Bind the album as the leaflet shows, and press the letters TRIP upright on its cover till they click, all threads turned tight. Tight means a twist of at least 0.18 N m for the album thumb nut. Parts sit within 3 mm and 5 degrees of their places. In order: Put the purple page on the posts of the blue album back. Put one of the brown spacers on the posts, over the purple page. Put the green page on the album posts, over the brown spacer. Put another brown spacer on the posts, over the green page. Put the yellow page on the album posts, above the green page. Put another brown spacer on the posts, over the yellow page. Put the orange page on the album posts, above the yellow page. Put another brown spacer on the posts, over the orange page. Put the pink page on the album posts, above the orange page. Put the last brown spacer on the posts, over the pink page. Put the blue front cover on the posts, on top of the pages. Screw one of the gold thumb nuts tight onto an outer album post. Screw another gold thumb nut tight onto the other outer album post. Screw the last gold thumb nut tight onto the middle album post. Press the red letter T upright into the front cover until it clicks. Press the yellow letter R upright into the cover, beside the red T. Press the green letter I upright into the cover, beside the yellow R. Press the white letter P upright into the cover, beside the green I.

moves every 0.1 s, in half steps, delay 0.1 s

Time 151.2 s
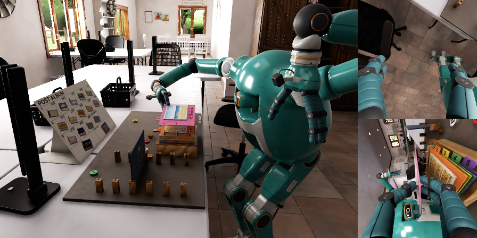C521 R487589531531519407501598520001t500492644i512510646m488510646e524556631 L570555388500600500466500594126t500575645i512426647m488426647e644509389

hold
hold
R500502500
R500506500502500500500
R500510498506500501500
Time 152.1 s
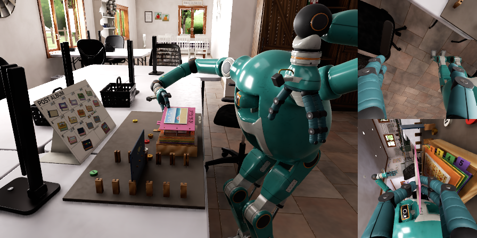C521 R488592530531524408500597525001t500492644i512510646m488510646e523556631 L570555388500600500466500594126t500575645i512426647m488426647e644509389

R500512500
R500508500
R500506500
hold
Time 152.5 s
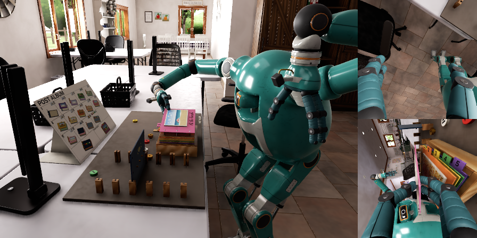C521 R488594530531524408500597525001t500492644i512510646m488510646e523557630 L570555388500600500466500594126t500575645i512426647m488426647e644509389

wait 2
R500502500
R500506500
R502510502
R502514502t500529482i500473484
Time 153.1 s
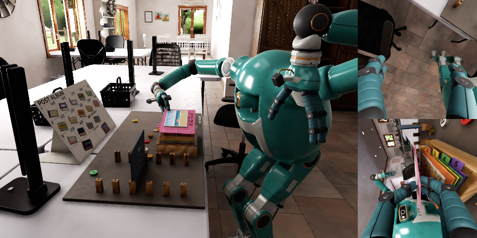C521 R488595530531524408500597525001t500492644i512510646m488510646e523558630 L570555388500600500466500594126t500575645i512426647m488426647e644509389

R500514500
R500510500
hold
hold
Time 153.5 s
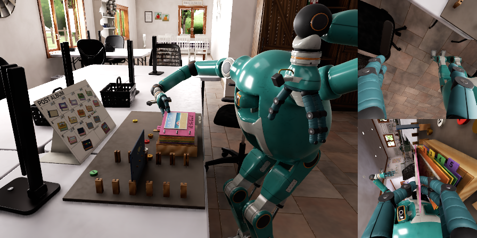C521 R488598531531523408500597525001t500491645i512510646m488510646e523560630 L570555388500600500466500594126t500575645i512426647m488426647e644509389

R500500500
hold
Rt500522488i500479490m500480490
Rt500508496i500493497m500493497
Rt500499500i500501500m500501500
R500500502t500498500i500502500m500502500
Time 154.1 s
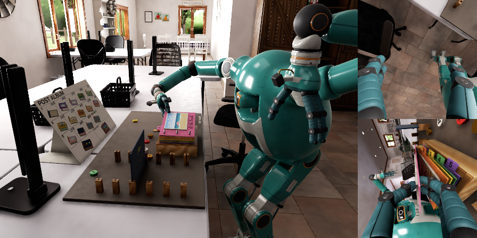C521 R488598531531524408500597525004t500490645i512511646m488511646e523560630 L570555388500600500466500594126t500575645i512426647m488426647e644509389

Rt500497500i500503500m500503500
R500500500502500500500t500497500i500504500m500504500
Rt500487500i500512500m500512500
Rt500486500i500512500m500513500
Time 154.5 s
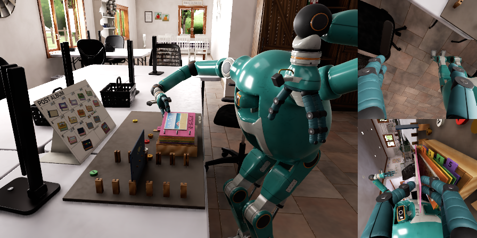C521 R488598531531524408500597525014t500485645i512516647m488516647e523559630 L570555388500600500466500594126t500575645i512426647m488426647e644509389

Rm500510500
hold
hold
hold
hold
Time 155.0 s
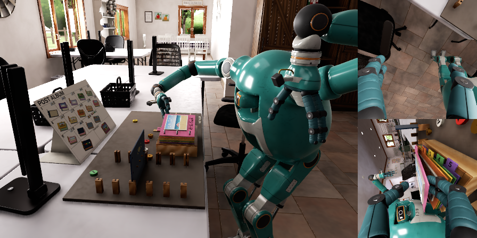C521 R488598531531524408500597525035t500474645i512526647m488526647e523559630 L570555388500600500466500594126t500575645i512426647m488426647e644509389

R499500504
R498500508
R497500512
R497500514
R496500518e502486502
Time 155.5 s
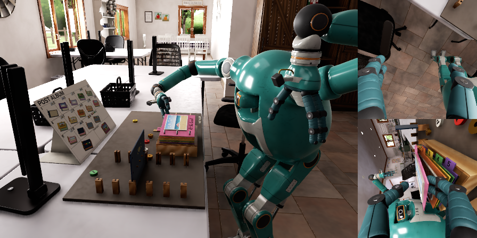C521 R487598533531524408500597526035t500474645i512526647m488527647e524559631 L570555388500600500466500594126t500575645i512426647m488426647e644509389

R498498520
R497498522
R495500521
R495498521m500499500
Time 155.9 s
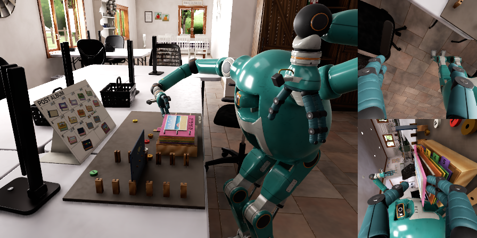C521 R487598537531524408500597526035t500474645i512526647m488526647e525556632 L570556388501600500466500594126t500575645i512426647m488426647e644509389

R495494523
R496486526502500500500
R494480525506502499500
R493484523516502502500
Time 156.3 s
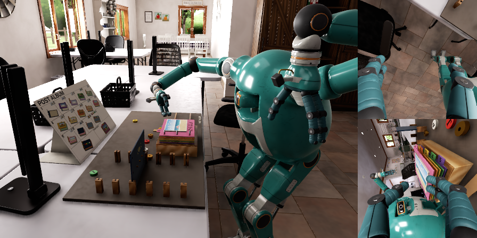C521 R486596542531525408500596527035t500474645i512526647m488526647e526551633 L570555388500600500466500594126t500575645i512426647m488426647e644509389

R490494518528502502500
R487508511542504503500
R487522505554506504500
R487532501558508505500
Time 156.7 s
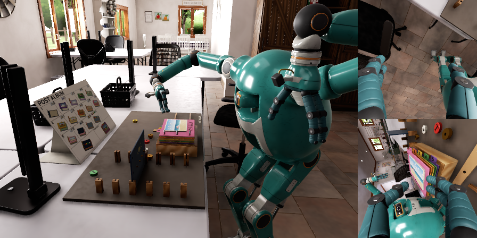C521 R483596546528548417499587550035t500474645i512526647m488526647e525541632 L570555388500600500466500594126t500575645i512426647m488426647e644509389

R485536501560510505500
R485536501562510508500
R486536499561512510500
R484538498561514512500
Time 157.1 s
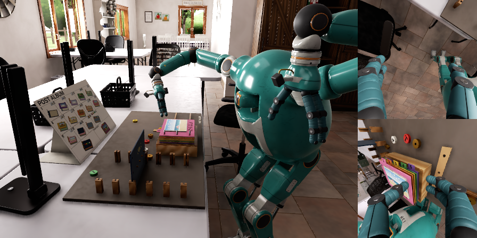C521 R480605547520581444500557582035t500473645i512526647m488525647e520541628 L570555388501600500466500594126t500575645i512426647m488426647e644509389

R484538500560514514500
R485538501558516515500
R486538499554516514500
R488536499542512512500
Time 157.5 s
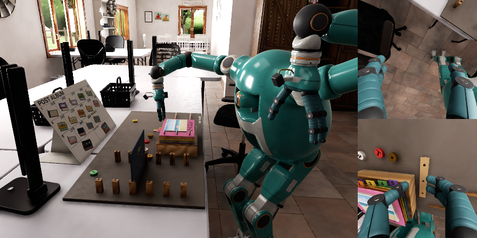C521 R477613548506598482507517598035t500473645i512526647m488525647e510549620 L570555388501600500466500594126t500575645i512426647m488426647e644509389

R492534500529508509500
R496526501515504505500
R500516500
R500506500502500500500
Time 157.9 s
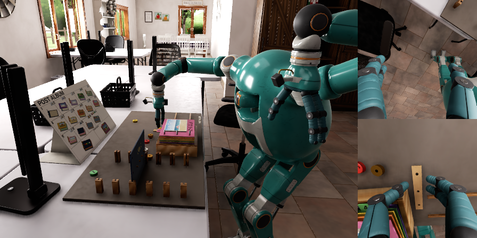C521 R475619548500600500511500599035t500473645i512526647m488525647e506553615 L570555388501600500466500594126t500575645i512426647m488426647e644509389

hold
hold
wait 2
R500502500
R500504500
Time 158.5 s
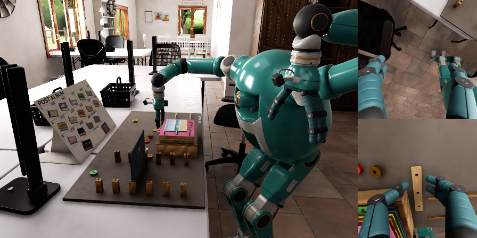C521 R475620548500600501511499599035t500473645i512526647m488525647e506554615 L570555388500600500466500594126t500575645i512426647m488426647e644509389

R500506500500500502500
R500510502498498502500
R502512502
R500510500
